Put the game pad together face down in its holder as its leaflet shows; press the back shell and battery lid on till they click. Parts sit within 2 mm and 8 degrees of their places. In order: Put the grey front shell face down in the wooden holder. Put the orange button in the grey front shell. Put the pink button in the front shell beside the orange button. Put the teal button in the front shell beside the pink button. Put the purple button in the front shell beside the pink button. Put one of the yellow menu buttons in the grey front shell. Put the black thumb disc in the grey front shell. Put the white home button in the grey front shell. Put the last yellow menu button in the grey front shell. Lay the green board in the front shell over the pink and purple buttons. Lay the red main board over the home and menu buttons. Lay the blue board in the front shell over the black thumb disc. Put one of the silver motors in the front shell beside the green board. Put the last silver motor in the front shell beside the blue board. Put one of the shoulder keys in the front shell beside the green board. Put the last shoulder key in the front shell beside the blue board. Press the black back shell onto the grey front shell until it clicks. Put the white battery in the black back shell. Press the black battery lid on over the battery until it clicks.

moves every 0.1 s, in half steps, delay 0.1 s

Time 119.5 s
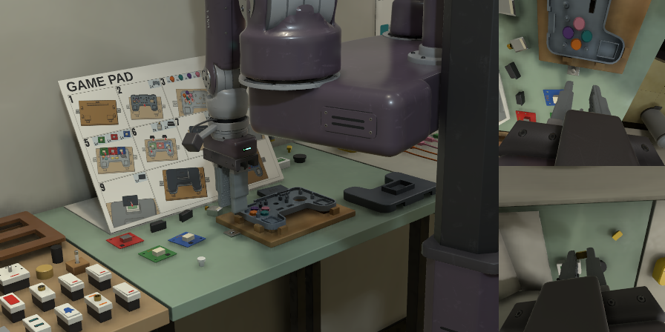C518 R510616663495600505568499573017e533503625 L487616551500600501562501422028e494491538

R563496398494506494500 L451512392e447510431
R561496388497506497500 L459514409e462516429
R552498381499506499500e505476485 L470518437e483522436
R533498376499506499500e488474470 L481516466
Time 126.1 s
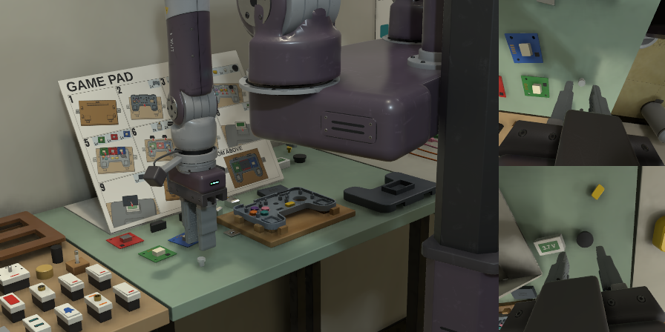C518 R524620659500600500578500563045e539502627 L475621528499600500563500422028e483495519

R499500501
hold
hold
hold
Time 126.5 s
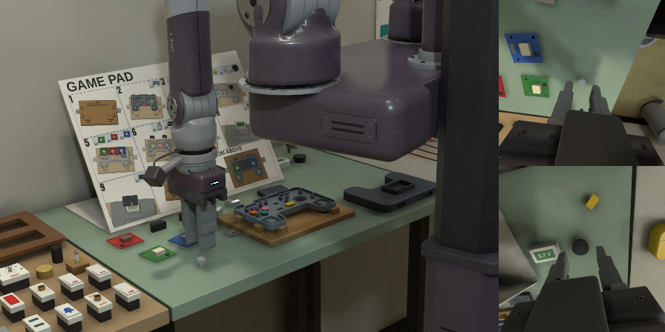C518 R524621661500600501578500563045e539504628 L475621528499600500563500422028e483495519

hold
R497498497
hold
R497498497
hold
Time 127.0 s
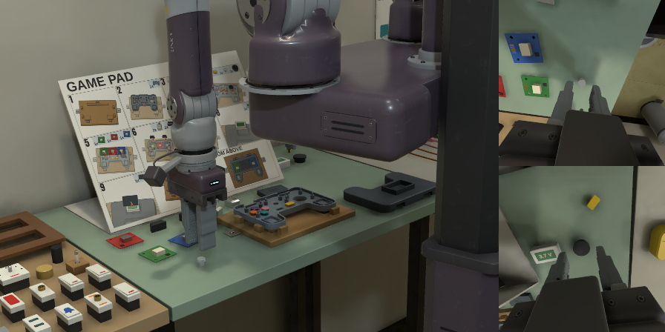C518 R524621661500600501578500563045e539504628 L475621528499600500563500422028e483495519

hold
R500516497500498500500
R500534497
R501534496
